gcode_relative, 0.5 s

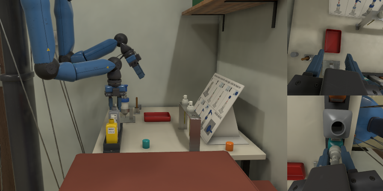R 343 -8 117, -1 1 -100, -97 -23 1, 31. L 480 181 259, 50 -5 -86, -9 -100 0, 56. Base. Camera 449 -1266 466, 3 98 -22, 100 -3 -1

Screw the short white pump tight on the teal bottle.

T1 G91 G1 X0.0 Y0.0 Z-0.5 A0.0 B-0.2 C-47.5 S40.5
